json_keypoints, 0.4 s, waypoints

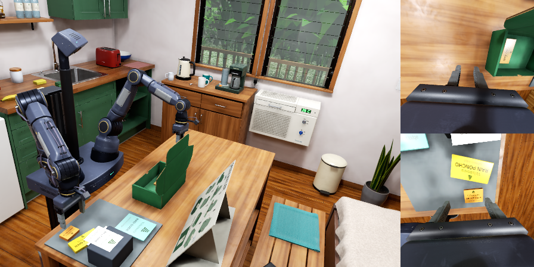R 374 -403 86, 0 1 -100, 0 -100 -1, 84. L 496 252 143, 7 -17 -98, 0 -98 17, 30. Base. Camera 1081 -999 899, -32 84 -44, 91 39 10
{"right": {"points": [373.9, -403.7, 206.1, 374.0, -350.9, 86.4, 374.0, -455.1, 85.7]}, "left": {"points": [487.3, 272.5, 260.8, 495.7, 227.0, 147.3, 495.9, 276.5, 138.6]}, "base": [0.0, 0.0, 0.000]}

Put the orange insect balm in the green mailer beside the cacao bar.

{"right": {"points": [366.4, -423.6, 203.4, 366.5, -371.5, 83.4, 366.4, -475.6, 83.4]}, "left": {"points": [487.4, 272.3, 260.9, 495.7, 226.9, 147.3, 495.9, 276.4, 138.6]}, "base": [0.0, -0.1, 0.000]}
